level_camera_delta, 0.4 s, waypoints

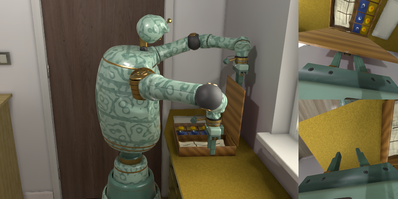R 278 670 1250, 0 100 1, -2 -1 100, 46. L 473 472 1584, 0 100 0, -4 0 100, 36. Base. Camera 808, 0 33 94, 100 0 0

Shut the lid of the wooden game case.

R500500500 L501517500500500500500 B500500500
